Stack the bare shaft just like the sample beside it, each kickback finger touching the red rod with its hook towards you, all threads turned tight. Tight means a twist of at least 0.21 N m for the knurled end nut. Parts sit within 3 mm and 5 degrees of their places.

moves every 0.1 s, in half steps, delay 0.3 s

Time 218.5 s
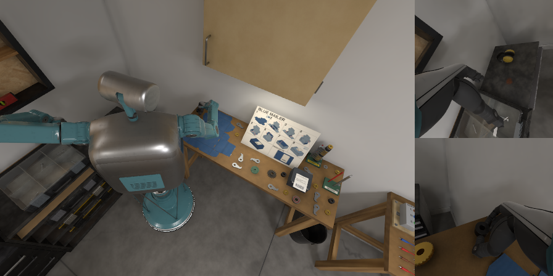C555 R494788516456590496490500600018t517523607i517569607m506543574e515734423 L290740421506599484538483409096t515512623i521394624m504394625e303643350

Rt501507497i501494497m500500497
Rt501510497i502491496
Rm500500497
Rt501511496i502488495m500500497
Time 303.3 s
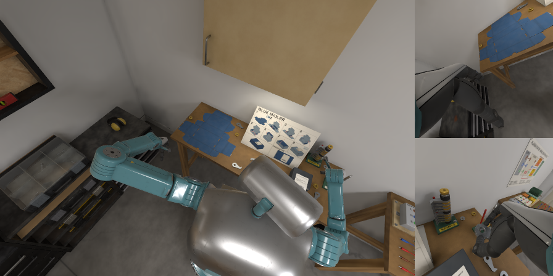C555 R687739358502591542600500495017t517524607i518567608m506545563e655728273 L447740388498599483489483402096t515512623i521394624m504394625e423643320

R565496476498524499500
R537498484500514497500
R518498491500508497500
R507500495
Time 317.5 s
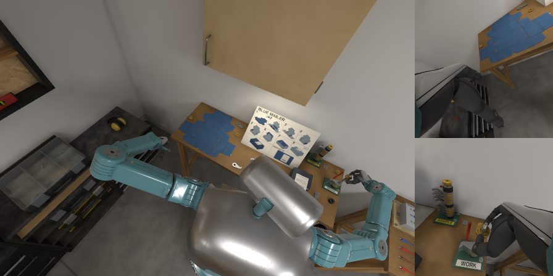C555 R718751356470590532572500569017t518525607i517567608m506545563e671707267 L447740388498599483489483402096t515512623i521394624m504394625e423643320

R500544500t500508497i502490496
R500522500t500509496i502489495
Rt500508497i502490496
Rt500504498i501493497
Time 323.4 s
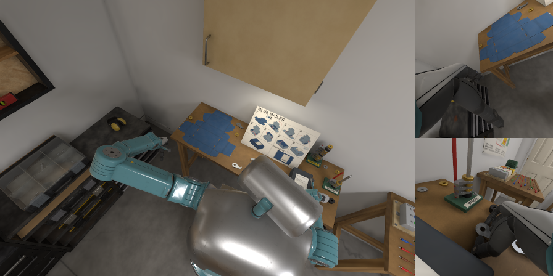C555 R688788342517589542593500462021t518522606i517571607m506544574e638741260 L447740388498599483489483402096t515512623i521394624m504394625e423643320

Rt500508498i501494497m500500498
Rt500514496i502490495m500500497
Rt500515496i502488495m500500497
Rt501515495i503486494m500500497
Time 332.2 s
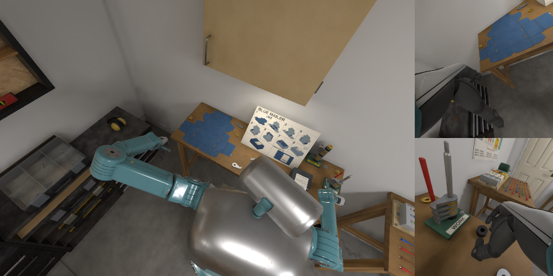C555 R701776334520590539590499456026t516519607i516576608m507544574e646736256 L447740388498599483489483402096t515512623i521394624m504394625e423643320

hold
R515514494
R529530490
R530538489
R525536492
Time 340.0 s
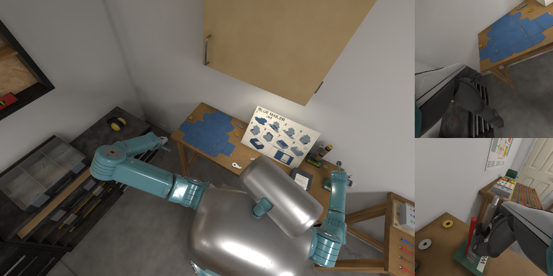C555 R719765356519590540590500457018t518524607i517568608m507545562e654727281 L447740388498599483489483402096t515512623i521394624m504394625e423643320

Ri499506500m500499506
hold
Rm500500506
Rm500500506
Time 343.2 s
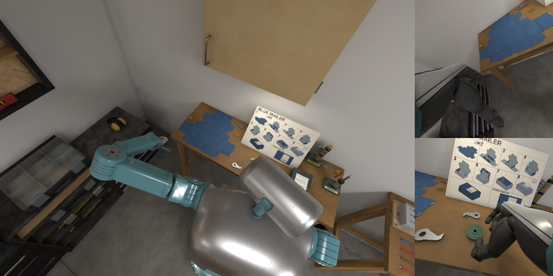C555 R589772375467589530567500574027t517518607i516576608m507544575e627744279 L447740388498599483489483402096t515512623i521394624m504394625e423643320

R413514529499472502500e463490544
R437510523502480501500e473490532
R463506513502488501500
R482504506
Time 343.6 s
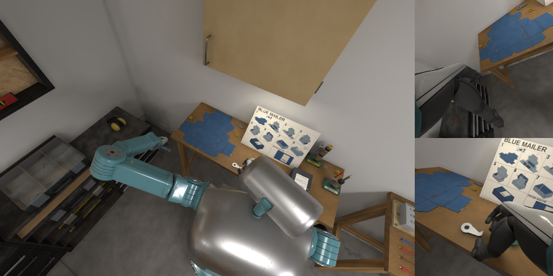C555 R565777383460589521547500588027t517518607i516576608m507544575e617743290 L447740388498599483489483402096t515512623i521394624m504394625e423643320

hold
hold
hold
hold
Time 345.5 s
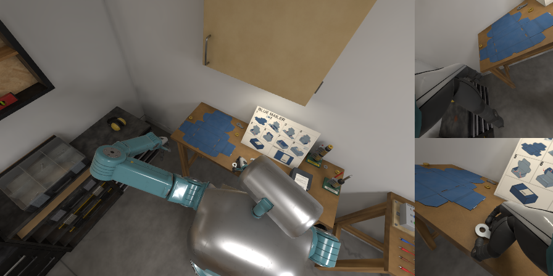C555 R560788391458589518539500592026t517518607i516575608m507544575e610740298 L447740388498599483489483402096t515512623i521394624m504394625e423643320

Rt499500500i500495500
Rt499501499i500498499m500500499
Rt500508498i501494497m500500497
Rt500514496i502489494
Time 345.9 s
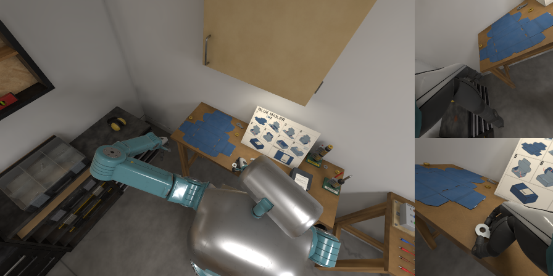C555 R559788391458589518539500592019t517522606i517568608m507544575e610741298 L447740388498599483489483402096t515512623i521394624m504394625e423643320

Rt500514496i502488494m500500497
Rt501515495i503485494m500500497
Rt501515495m500500497
Rm500500497
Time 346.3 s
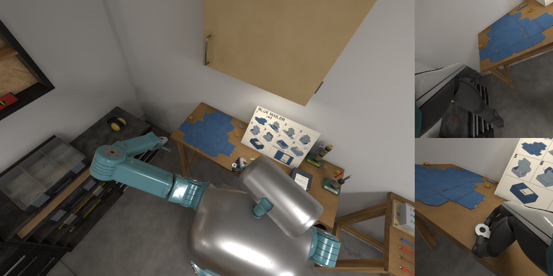C555 R559788391458589518539500592018t518523606i517567607m507544572e610741298 L447740388498599483489483402096t515512623i521394624m504394625e423643320

Ri502485493m500500497
hold
R500496500t500515494m500500497
R501486498
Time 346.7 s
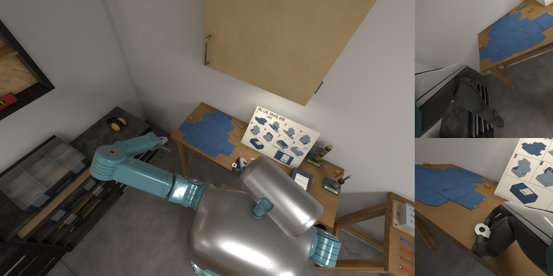C555 R559788391458589518539500592017t518524607i518567608m507544569e610741298 L447740388498599483489483402096t515512623i521394624m504394625e423643320

R514470496500506500500t500513495i503486494m500500497
R530456489500514500500t499509496i502490496e522502490
R557442482498522499500t499507497i501492497m500501498
R579432478498528499500t499509496i501490495
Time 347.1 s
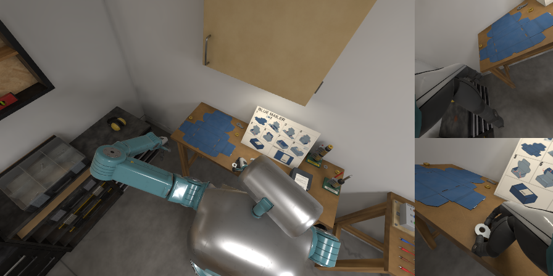C555 R560787391458589518539500592017t518524607i517567608m507544565e611741298 L447740389498599483489483402096t515512623i521394624m504394625e423643320

R594434472498532499500t500510496i502489495
R602440468498532499500t500512495i502487494
R607446469498532499500t501513494i503486493e547500472
R609450469498534499500t501515493i503485492e547496475
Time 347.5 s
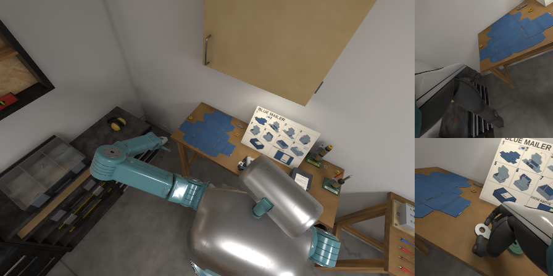C555 R571775387462589524553500585017t517524607i517567608m507545563e617742294 L447740388498599483489483402096t515512623i521394624m504394625e423643320

R611452470498534499500e545494475
R612456469498532499500e542492475
R612460469498532499500t500515494e539492475
R614462467498534499500e538490477
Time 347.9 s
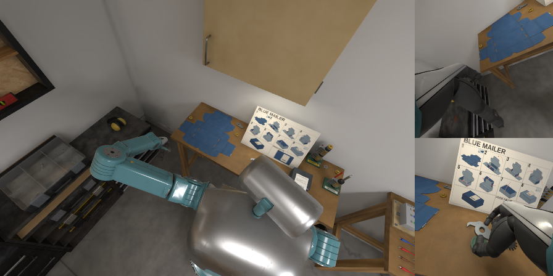C555 R594763381469590532572501570017t518524607i517567608m507545563e626742287 L447740388498599483489483402096t515512623i521394624m504394625e423643320

R615464469498534499500e538486480
R617466470498534499500e538484482
R615468469498532499500e538484482
R615470469498532499500e535482483
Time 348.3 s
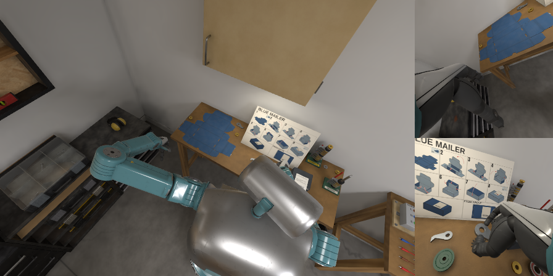C555 R618754374477590538586501551017t518524607i517567608m507545563e635740282 L447740388498599483489483402096t515512623i521394624m504394625e423643320

R615470469498532499500e533480486
R615472469498534499500e533480489
R615474469498534499500e532480490
R615476469498532499500e531478492
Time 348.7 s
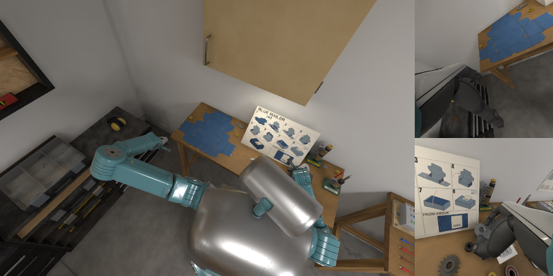C555 R644748368487590541596501528017t517524607i517567608m507545563e643737277 L447740388498599483489483402096t515512623i521394624m504394625e423643320

R615478469498532499500e529476493
R615480469498532499500e528476498
R616482467498534499500e526474501
R616484467498534499500e526474503
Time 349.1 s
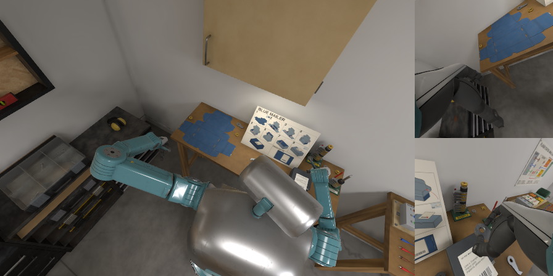C555 R669742361498591542600501504017t517524607i517567608m507545563e650732275 L447740388498599483489483402096t515512623i521394624m504394625e423643320

R614486470498532499500e525474508
R608488471498530499500e522474511
R586492475498524499500e517476511
R561494483498518499500
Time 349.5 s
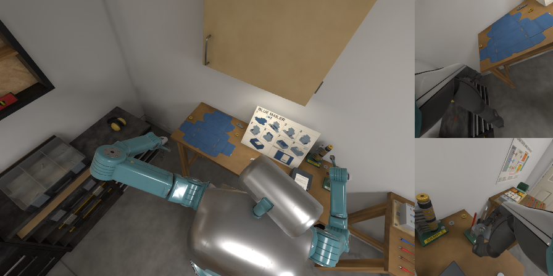C555 R695738354508591541598501480017t517524607i517567608m507545562e656727274 L447740388498599483489483402096t515512623i521394624m504394625e423643320

R535498490
R517498496501504498500
R507500498
hold
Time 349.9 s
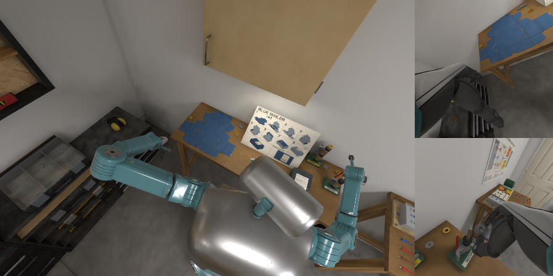C555 R714736349515592538593501462017t517524607i517567608m507545563e660722277 L447740388498599483489483402096t515512623i521394624m504394625e423643320

hold
hold
hold
R505508522498502499500
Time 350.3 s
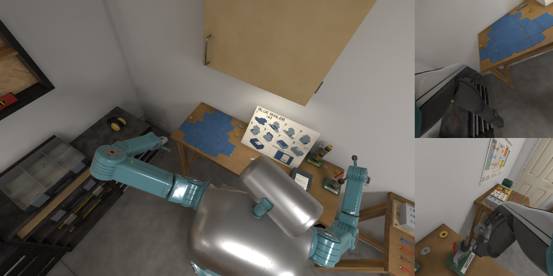C555 R716736348516591538592500460017t517524607i517567608m507545563e660721277 L447740388498599483489483402096t515512623i521394624m504394625e423643320

R512516542
R510524537
R504528517
R500530503
R500528500
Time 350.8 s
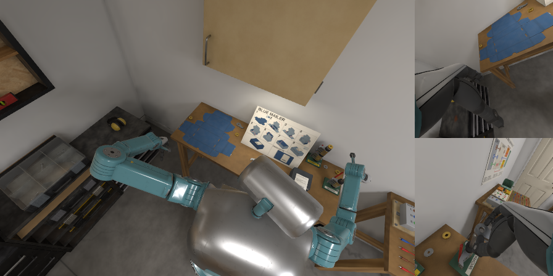C555 R718739354517591537591500460017t517524607i517567608m507545562e659720282 L447740389498599483489483402096t515512623i521394624m504394625e423643320

R500532500
R500538500
R500554500
R500570500
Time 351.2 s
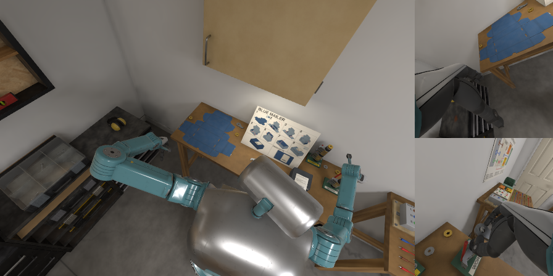C555 R718745355517591537591500460017t517524607i517567608m507545562e658722283 L447740388498599483489483402096t515512623i521394624m504394625e423643320

R500566500
R500548500e495508496
R498524499
hold
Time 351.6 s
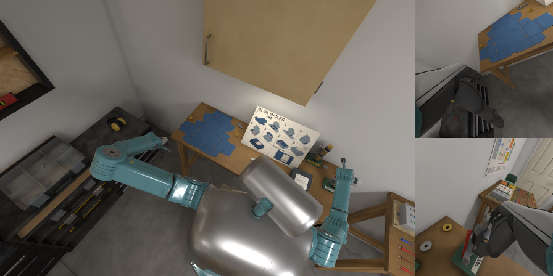C555 R718758355517591537591500460017t517524607i517567608m507545563e655725282 L447740388498599483489483402096t515512623i521394624m504394625e423643320

hold
R500500500t501511496i502488495
Rt500504499i500496499
Rt500499500i500501500
Rt500498500
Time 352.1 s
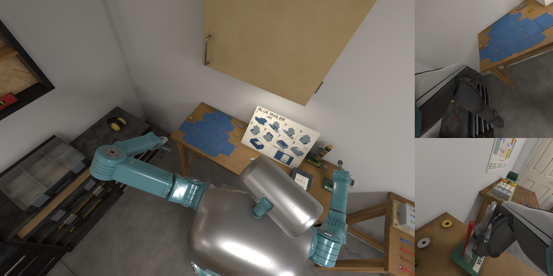C555 R718762355517591537591500460017t517524607i517567608m507545562e654726281 L447740388498599483489483402096t515512623i521394624m504394625e423643320

Rt500497500i500502500
Ri500502500
Rt499495500i499507500m500499502
Ri499506499m500499506
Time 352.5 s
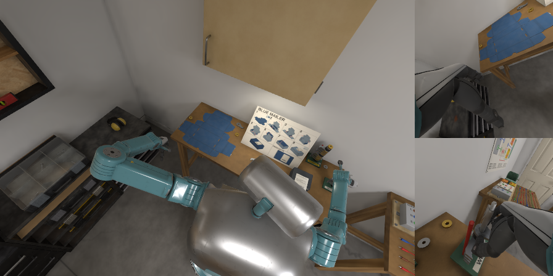C555 R718762355517591537591500460019t517523607i517569608m507545562e654726281 L447740388498599483489483402096t515512623i521394624m504394625e423643320

Rt499498499m500498507
Rm500499507
Rm500500506
hold
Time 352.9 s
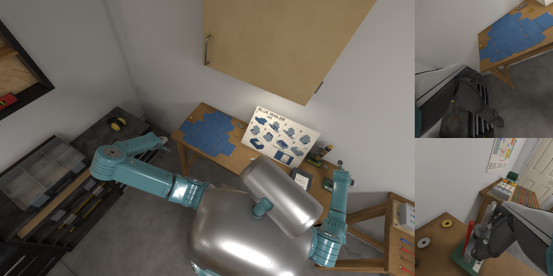C555 R718762355517591537591500460027t516518607i516575608m507544566e654726281 L447740388498599483489483402096t515512623i521394624m504394625e423643320

R497500497
R487502484
R473504470
R457504474
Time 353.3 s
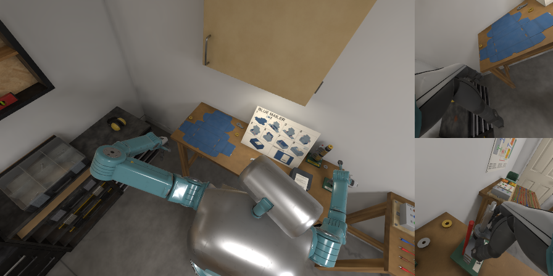C555 R718762355517591537592500460026t516518606i516575608m507543573e654726281 L447740388498599483489483402096t515512623i521394624m504394625e423643320

R448502490
R447502513
R452502533m500500501
R467500545
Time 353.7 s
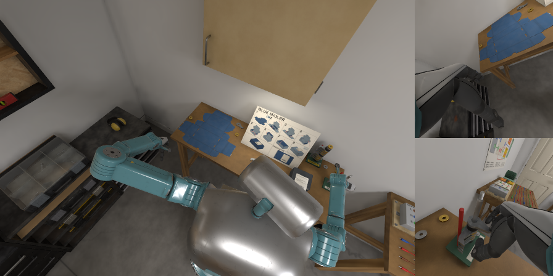C555 R711763350517591537592499460026t516518606i516575608m507543574e653729275 L447740388498599483489483402096t515512623i521394624m504394625e423643320

R481500547
R495500537
R501500524
R501500511
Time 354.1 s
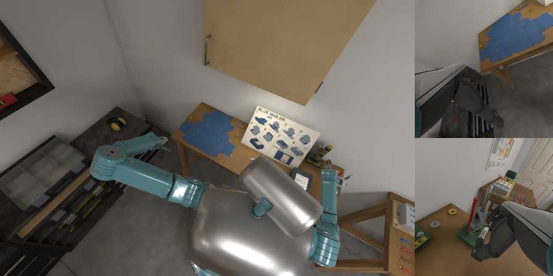C555 R703763357517591537591500460027t516518606i516576608m507543574e649732279 L447740388498599483489483402096t515512623i521394624m504394625e423643320

hold
hold
R494492482
R487482468499498502500e512504463
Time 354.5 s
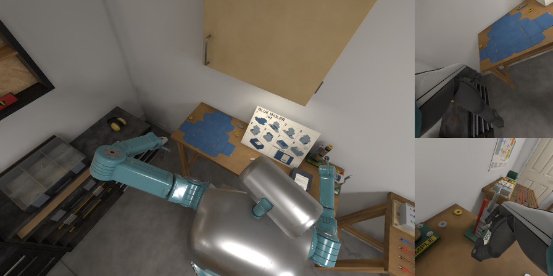C555 R702763361517591537591499459026t516518606i516575607m507543574e648731285 L447740388498599483489483402096t515512623i521394624m504394625e423643320

R482470477500486500500
R476460498500472500500
R470448511499460502500
R466438516499452502500
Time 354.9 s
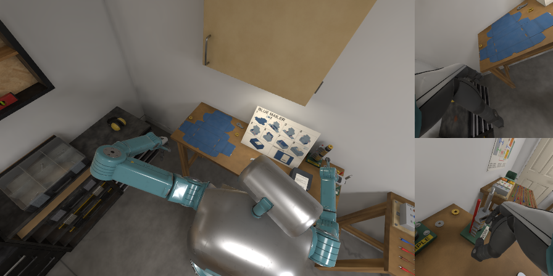C555 R700760357516591537592500461026t516518606i516576607m507543574e649731281 L447740388498599483489483402096t515512623i521394624m504394625e423643320

R462432515500448500500
R462430515500446500500
R460430516502446501500e533468483
R460430516502446501500
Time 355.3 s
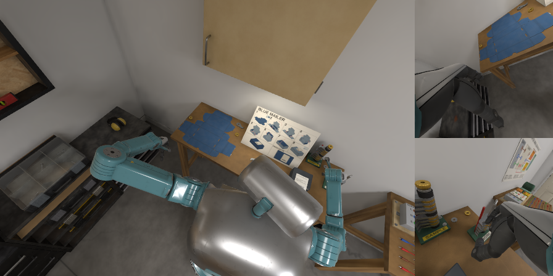C555 R693748360504592540600499491026t516518606i516576607m507543575e653729275 L447740389498599483489483402096t515512623i521394624m504394625e423643320

R460430516500446500500
R459428518499448502500
R459430521500448503500
R460434519502450501500
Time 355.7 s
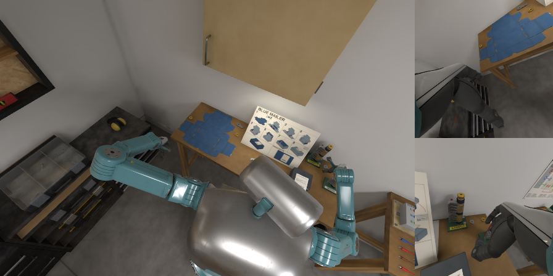C555 R684733363488592538595499531026t516518606i516576607m507543575e660723271 L447740388498599483489483402096t515512623i521394624m504394625e423643320

R467448514502460501500
R475464511500472500500
R488482505500486500500
hold
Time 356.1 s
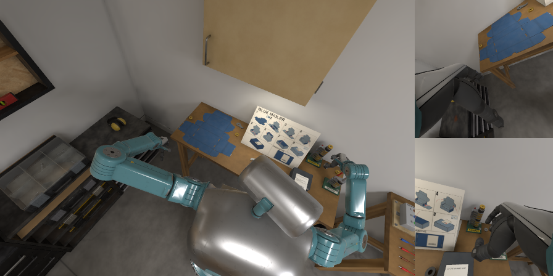C555 R674719367475592532577499564026t516518606i516576607m507543575e664717274 L447740388498599483489483402096t515512623i521394624m504394625e423643320

hold
hold
hold
B501501500
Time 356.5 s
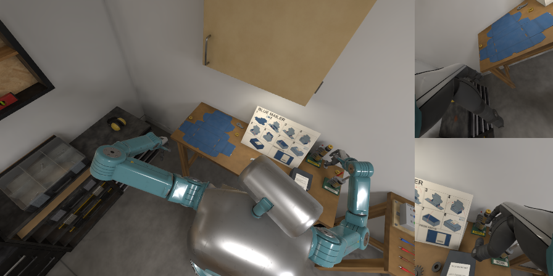C555 R672715368472592529571499570026t516518606i516576607m507543575e666714276 L447740388498599483489483402096t515512623i521394624m504394625e423643320

B505506502
B513516504
B522527507
B529536510
B533542511
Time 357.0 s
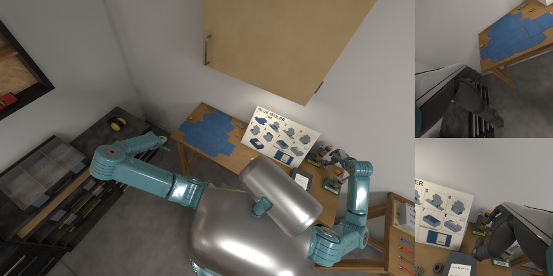C555 R671715369472591529571499571026t516518606i516576607m507543575e665714278 L446739390497599483489483402096t515512623i521394624m504394625e423643321

R499498502 B536545512
B536545512
B534541511
B529535509
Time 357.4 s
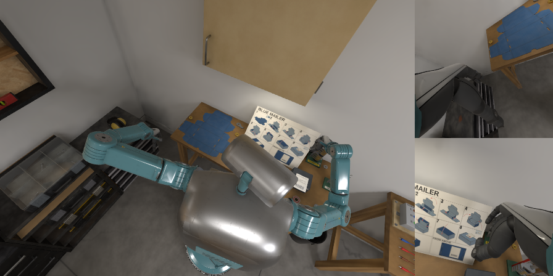C555 R657716392471592528569499573026t516518606i516576607m507543575e655714298 L431740406498599483492483402096t515512623i521394624m504394625e412643334

B522528507
B514518505
hold
hold
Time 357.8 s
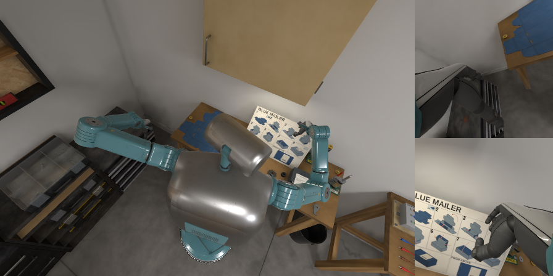C555 R641715417470592527566499575026t516518606i516576607m507543575e642714323 L415740422499598483495483402096t515512623i521394624m504394625e398643351

hold
hold
hold
hold
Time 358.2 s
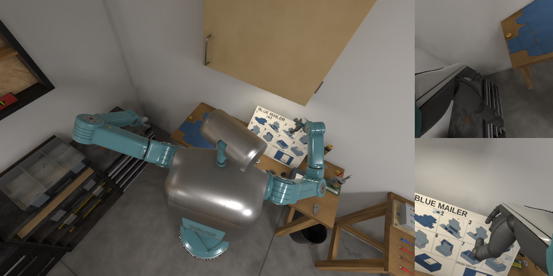C555 R639715420470592527566499575026t516518606i516576607m507543575e639714329 L413739424499599483496483402096t515512623i521394624m504394625e394643355

hold
hold
hold
R493512493
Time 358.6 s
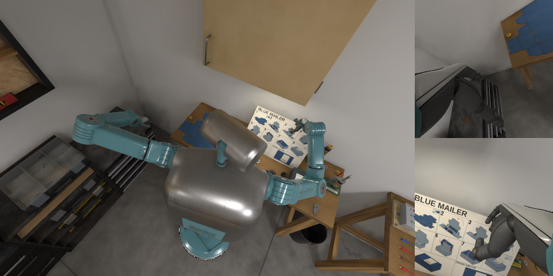C555 R639715420470592527566499575026t516518606i516576607m507543575e639714328 L413740424499599483496483402096t515512623i521394624m504394625e394643354

R480526489
R449530501499498499500
R418528518
R397528534497498497500
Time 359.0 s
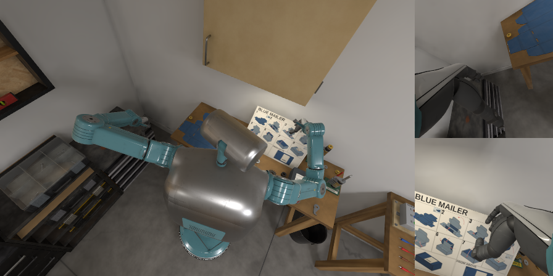C555 R638717419470592527566499575026t516518606i516576607m507543575e639715328 L413740424499599483496483402096t515512623i521394624m504394625e394643355

R389528543496496496500
R389528545494494494500
R389532545496494493500
R390536547496494493500
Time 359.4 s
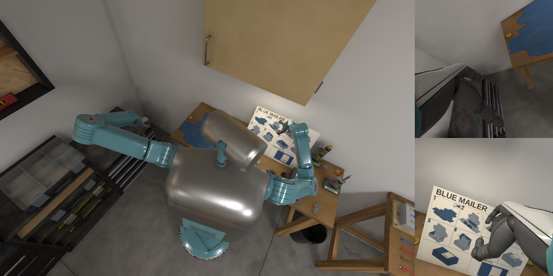C555 R620724424471593525565499576026t516518606i516576607m507543575e634720332 L413740424499599483496483402096t515512623i521394624m504394625e394643355

R392540548494494492500
R396546550493492490500
R399554550493492490500
R404564547493490490500
